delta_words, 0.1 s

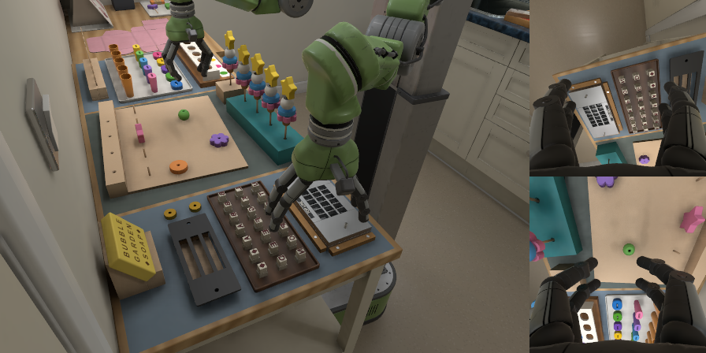R -198 429 969, 0 100 0, -90 0 -44, 54, tips 19 -35 146, 18 35 146, -18 35 146, -18 -35 146. L 95 429 432, 0 100 0, -99 0 -16, 126, tips 18 74 147, 18 -74 147, -18 -74 147, -18 74 147. Base. Camera 576, 1 64 77, 100 -2 0

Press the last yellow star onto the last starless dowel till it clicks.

done
